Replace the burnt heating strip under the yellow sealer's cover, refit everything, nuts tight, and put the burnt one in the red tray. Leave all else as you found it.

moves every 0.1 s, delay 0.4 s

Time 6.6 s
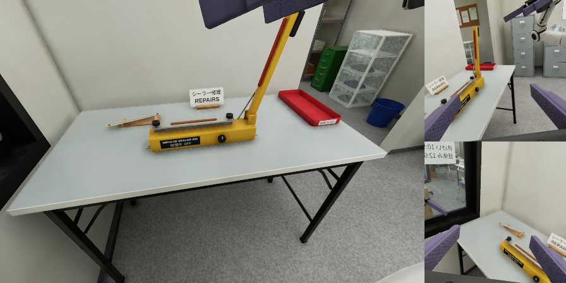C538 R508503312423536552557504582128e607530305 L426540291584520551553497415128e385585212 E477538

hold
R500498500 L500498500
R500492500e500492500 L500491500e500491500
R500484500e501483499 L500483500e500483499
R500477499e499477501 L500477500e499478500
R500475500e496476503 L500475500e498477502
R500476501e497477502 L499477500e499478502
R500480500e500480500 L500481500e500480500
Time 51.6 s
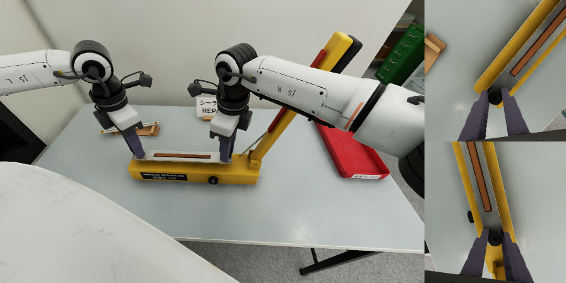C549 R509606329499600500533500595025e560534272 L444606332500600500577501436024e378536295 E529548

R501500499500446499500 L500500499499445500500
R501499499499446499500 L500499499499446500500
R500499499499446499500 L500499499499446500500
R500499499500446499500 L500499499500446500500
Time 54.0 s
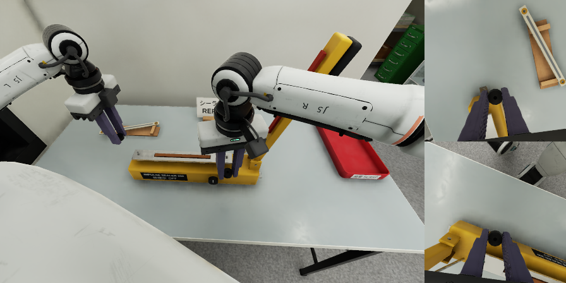C549 R509603310501600501401501485025e572531270 L427603343501600500520500598024e378554290 E529548

R500536500500514500500 L500536501500515500500
R500527500500510500500 L501527500500510500500
R500518500 L501518500501505500500e499500499
R500513500501502500500 L500513500
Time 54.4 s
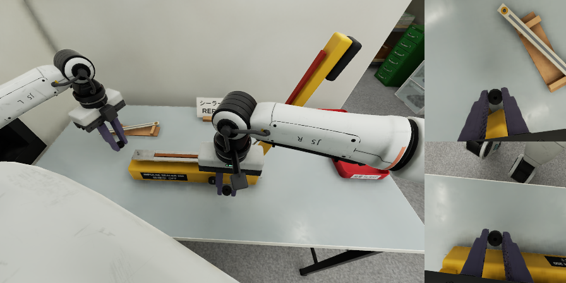C549 R509617305500600500401500513025e574538269 L423618346500600500547500588024e378557287 E529548

L500506500
R500501500
R500501500
hold
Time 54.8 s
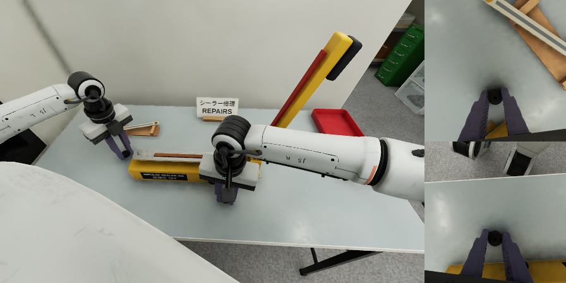C549 R509628305500600500403500525025e572544269 L423628346500600500558500581024e378559287 E529548

R500501500500500500515 L500500500500500500516
hold
hold
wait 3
R500498500 L500498500
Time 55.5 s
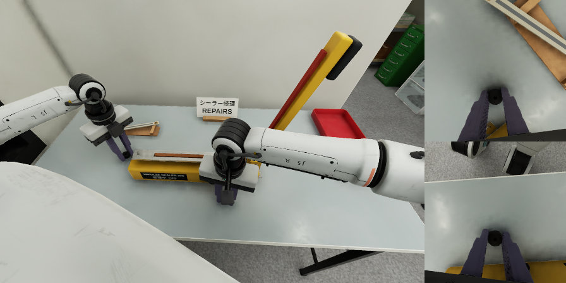C549 R509629305500600501403500526025e572545269 L423629346500600500558500581024e378559286 E529548

R500489500 L500489500
R499479501499501501500 L501479500500501500500
R496474502498506503500 L503477500502507499500
R494474503496512505500 L505480500505514498500
R492474504495515506500 L506483499506517498500
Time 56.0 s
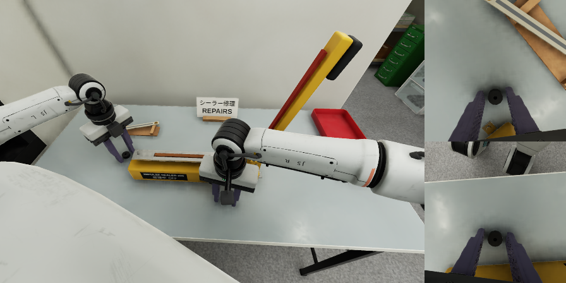C549 R509629305500600500403500526040e572545269 L423629346500600500558500581040e378559286 E529548

R492475504495516506500 L507483499506517498500
R491475504496516506500 L507482500506517498500
R491475505496516506500 L507482500506517498500
R489478506496516507500 L508482499506516498500
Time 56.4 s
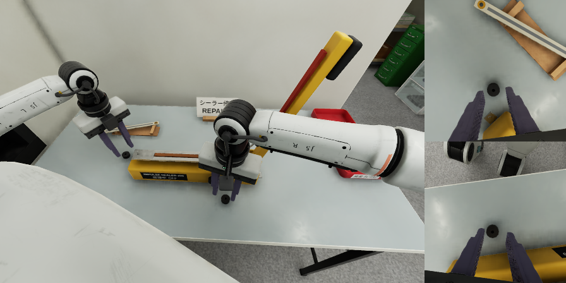C549 R507619306496600498406497535040e574541269 L425620346502600504566496575040e377559285 E529548

R488481507495515507512 L508482499506516498500
R487484509495515506500 L508482499505517498500
R486486510496516506500 L508482499505517498500
R485489510496516507500 L508482499506517498500
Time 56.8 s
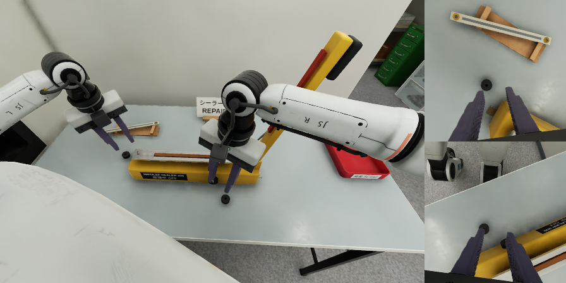C549 R503607308486599493418492557040e574538269 L428612346507599513583487554040e376562281 E529548

R485492511496516507500 L508482499506517498500
R484495512495516506500 L508482499506517498500
R483497513496515506500 L508482499506516498500
R481498513496515507500 L508483499506516498500
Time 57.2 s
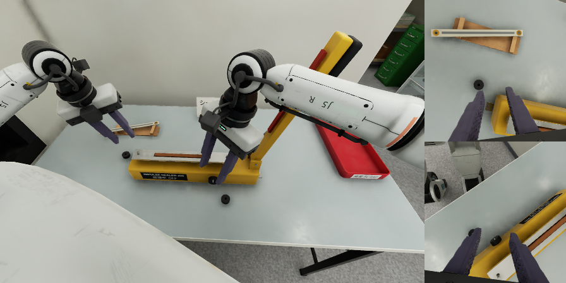C549 R498600312474596491435490575052e573537270 L431604346514597518594481530040e376564279 E529548

R482499514496516507500 L507485498505514498500
R482499515496516506500 L504491499503509498500
R481499515496516506500 L501497500
R481499514496516507500
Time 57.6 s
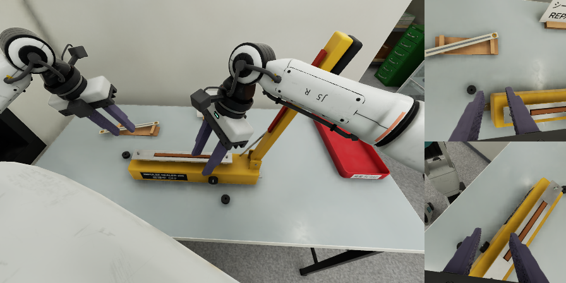C549 R491597317463592492456490589052e570539270 L435596345522595523597476503040e377566278 E529548

R482499514496516507500
R483499515496515506500
R485499513497513505500
R491499508498508503500 L500500500
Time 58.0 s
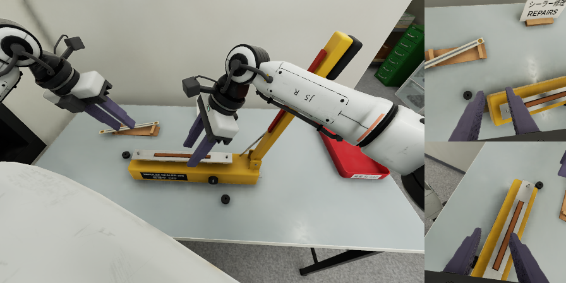C549 R483597323453588496480494598052e566542271 L436591345528593524596474488040e377567278 E529548

hold
hold
hold
R500510500
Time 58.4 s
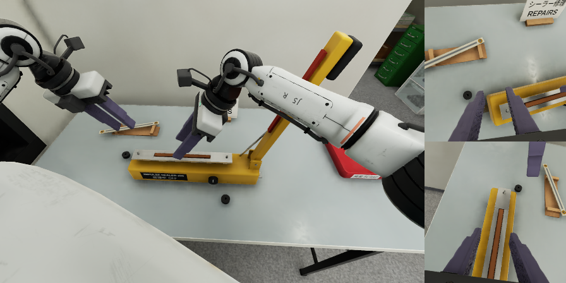C549 R476596329445584501500499600052e562544272 L436591345528593524596474488040e377567278 E529548

R500518501
R500519501
R500516500501499500500
R500514500
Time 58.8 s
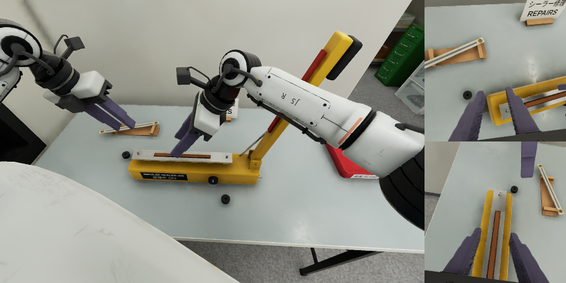C549 R474596330444583503505500600052e562544272 L437591345528593524596474488040e377567278 E529548

R501512500
R500507500
hold
hold
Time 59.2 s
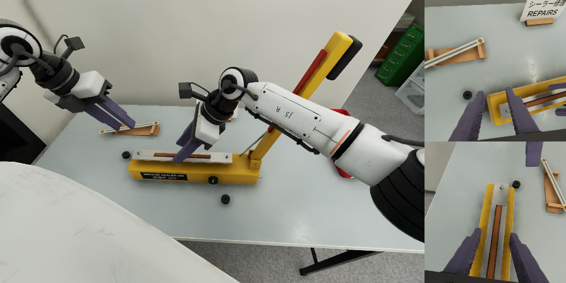C549 R474604330444583503504500600052e561548271 L437591345528593524596474488040e377567278 E529548

R500500500500500500460
R500500500500500500460
R500500500500500500460
R500500500500500500463
hold
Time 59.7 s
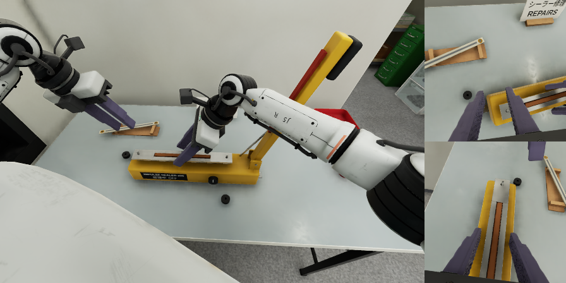C549 R474607330444583503504499600052e561550271 L437591345528593524596474488040e377567278 E529548

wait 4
R500494500 L504500498502507500500
R500489500 L507500496505513499500
R500487500 L509500495506516498500
R501487499 L509500495506517498500
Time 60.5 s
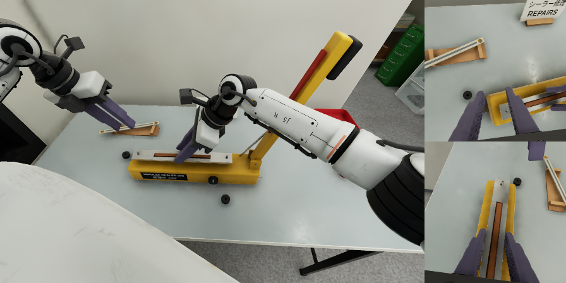C549 R474607330444583503504499600035e561550271 L437591345528593524596474488040e377567278 E529548

R502484497 L509500496506517498500
R503482493 L509500495506517497500
R509488483 L509500494506517497500
R516496471 L509500494506517498500
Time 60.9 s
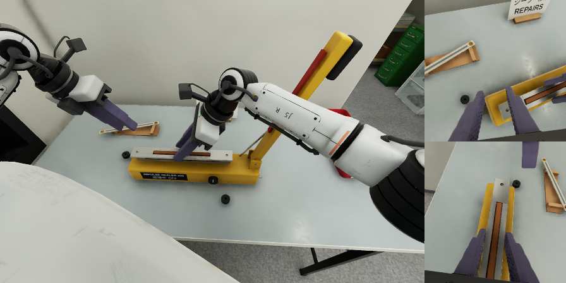C549 R474604330444583503504499600035e561548271 L439591343533591525592474471040e378569276 E529548

R520501463 L509500495506517498500e500502495
R520503461 L509500495506517498500
R520503461499500500500 L508500494506516498500
R520504461 L508500494506516498500
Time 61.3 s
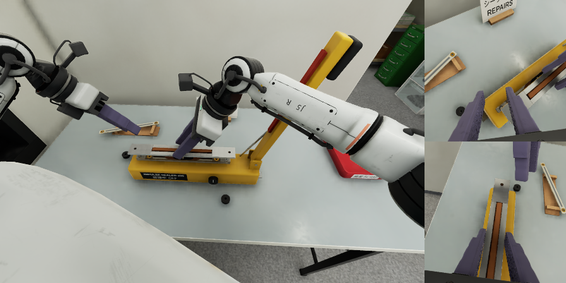C549 R476597326444583503504499600035e567545271 L443592341543587523580475446040e379573273 E529548

R519507462 L508500494506517498500
R518514465 L508500494506517498500
R512526477 L508501494506517498500
R505537490 L509501494506517498500
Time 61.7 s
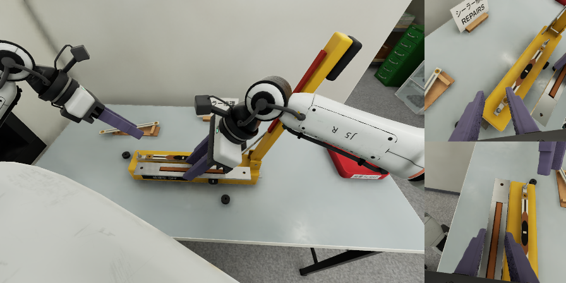C549 R485598310444583504505499600035e584546264 L447592339551584519563479425040e380575271 E529548

R501542497 L508501494506517498500
R501541500 L507500494506517498500
R501533500 L508500493506517498500
R500524500 L508500493506516498500
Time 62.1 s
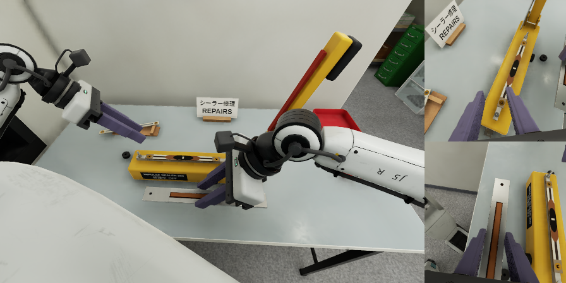C549 R492605296444583504505499600035e595550257 L450592336557581513541485410040e380576271 E529548

R500517500 L507500493506516498500
R500511500 L506500494505515498500
R500506501 L504501497503509499500
R500502500
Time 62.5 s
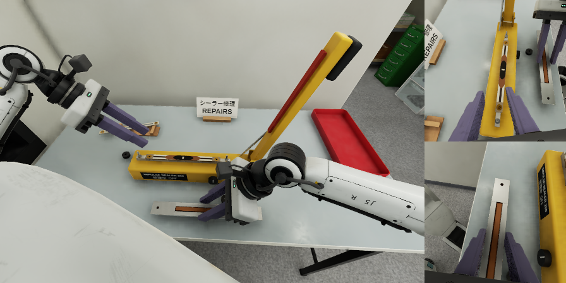C549 R493622295444583503504500600035e594559254 L454592333562578504516493401040e381576273 E529548

L500500500
hold
R500500500
hold
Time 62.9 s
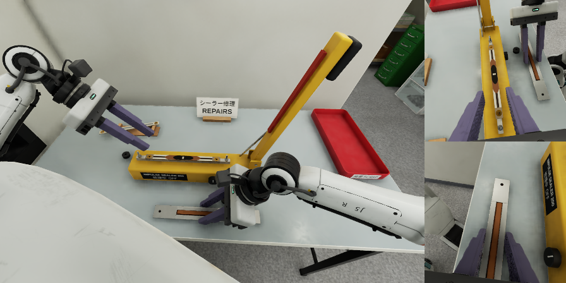C549 R492627295444583503505499600035e594561254 L457592331564577497495500400040e381576275 E529548

hold
hold
R500500500500500500517
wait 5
R500499500 L500500500500500500495
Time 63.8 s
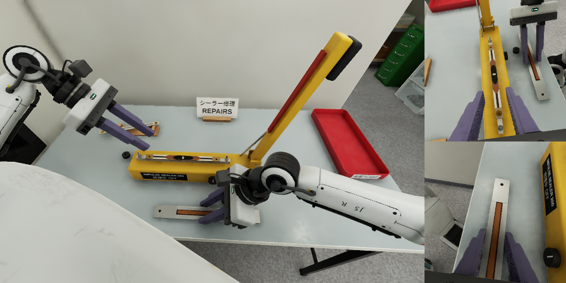C549 R492627295444583503505499600035e594561254 L457592331564577497495500400040e381576275 E529548

R500488500 L493502509500498500500
R501473499 L485504520500496500500
R500460500 L478506529500494500500
R499452503500500500483 L473508536500493500500
R493453512 L471508539500492500500
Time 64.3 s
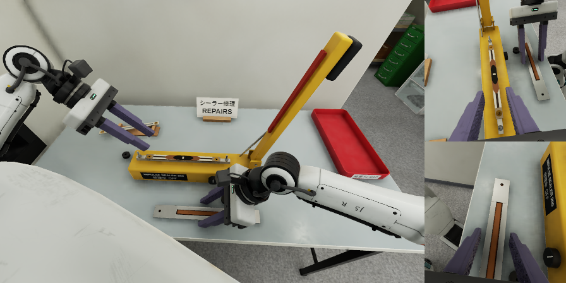C549 R492627295444583503505500600052e593561254 L456592331564577497496500400040e381576275 E529548

R487459524 L470508539500492500500
R481473535 L470508539501492501500
R477488543 L471509538501491501500
R475498547 L471510538501491500500
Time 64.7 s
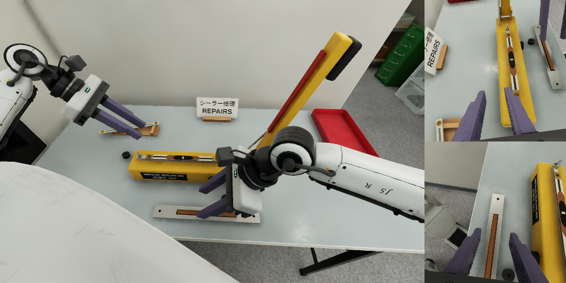C549 R492608296444583504505499600052e595553256 L446595345565576503505500400035e381574277 E529548

R475500548 L471512538500492500500
R478501543 L474520534500494501500
R483502535 L478528529
R490501521 L484528521
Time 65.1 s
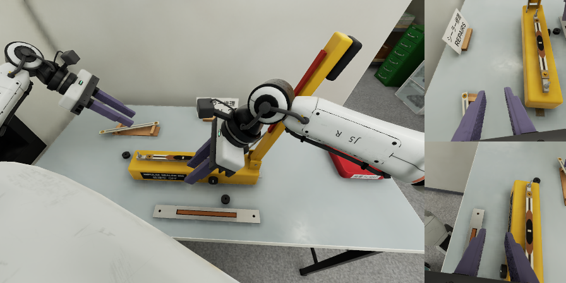C549 R483599312444583502504500600035e583547264 L433599362564576511517500401035e381570282 E529548

R497501508 L489523515501499500500
L494514508
L498506503
hold
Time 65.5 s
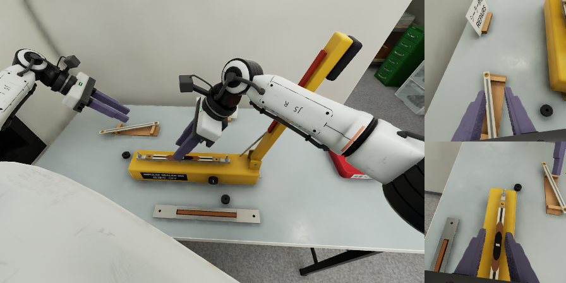C549 R475599329444583502504500600035e564546271 L422609375563576515523499403035e382565290 E529548

hold
R500509501 L500509500
R500518502 L500518500
R499519502 L500519500
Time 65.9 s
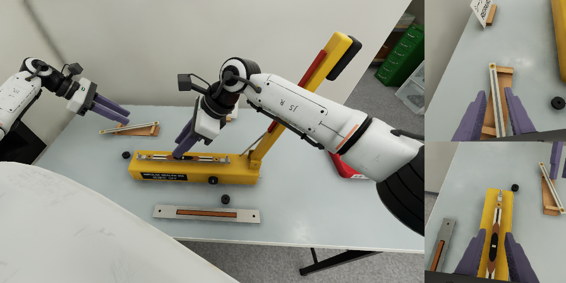C549 R474599330444583503504499600035e562546271 L420614379563576516524500403035e385566293 E529548

R499515501 L500516500
R500513500 L500513500500500501500
R500512500 L500512500
R500507500 L500507500
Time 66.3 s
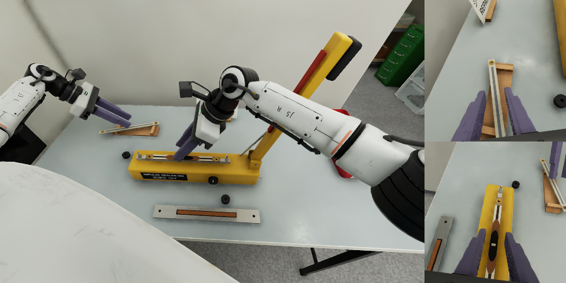C549 R475604330444583503505499600035e561548271 L420619378563576516524500403035e385567293 E529548

hold
hold
R500500500500500500465 L500500500500500500465
R500500500
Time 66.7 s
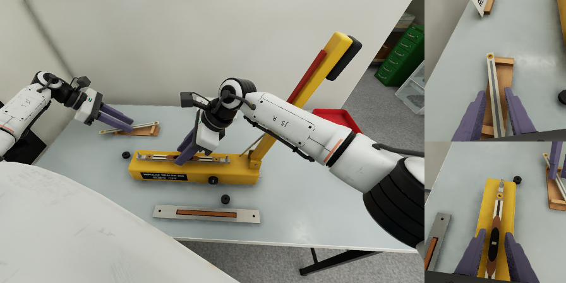C549 R474609330444583503505499600035e560551271 L420624378562577516524500403035e387569293 E529548

hold
hold
hold
hold
hold
